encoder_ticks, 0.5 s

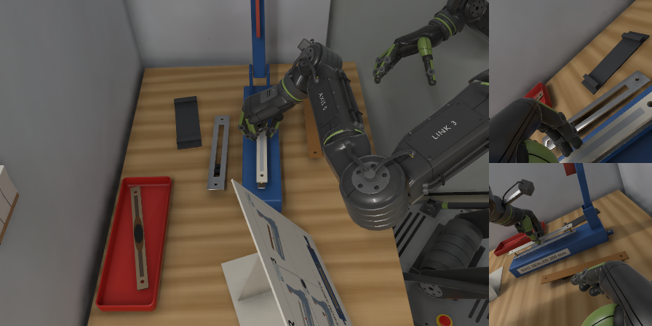R joints 1 15 -33 135 43 -68 54, 276 78 132, -34 81 -47, 94 34 -10, 96, tips 15 -12 123, 21 106 124, 4 106 125, -13 107 122, -28 104 102. L joints 43 67 -52 118 33 -89 80, 458 378 94, 1 7 -100, -80 -59 -5, 17, tips 15 -29 124, 24 -61 125, 6 -61 126, -10 -42 56, -22 -42 51. Torso joints 433. Base. Camera 25 915 839, 42 -47 -78, -78 -63 -5
2065,2219,1670,3585,2539,1276,2657,96,15,-12,123,21,106,124,4,106,125,-13,107,122,-28,104,102,2536,2813,1461,3395,2420,1036,2957,17,15,-29,124,24,-61,125,6,-61,126,-10,-42,56,-22,-42,51,433,0,0,2048

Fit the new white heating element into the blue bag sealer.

2064,2219,1670,3585,2538,1277,2656,96,15,-12,123,21,106,124,4,106,125,-13,107,122,-28,104,102,2539,2807,1462,3386,2422,1036,2951,2,16,-41,121,23,-57,124,6,-54,123,-10,-42,56,-22,-41,52,433,0,0,2048
